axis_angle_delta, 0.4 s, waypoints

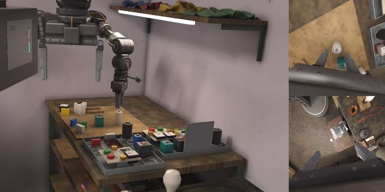R 461 -477 448, 0 0 -100, 97 26 0, 110. L 440 448 121, 0 0 -100, -12 -99 0, 51. Camera 699 -1308 628, -8 97 -25, 99 9 7

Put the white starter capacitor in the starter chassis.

right position: 0.0 0.1 0.0
left position: 0.1 0.1 -5.0; rotation: -0.62 -0.78 -0.08 0.3
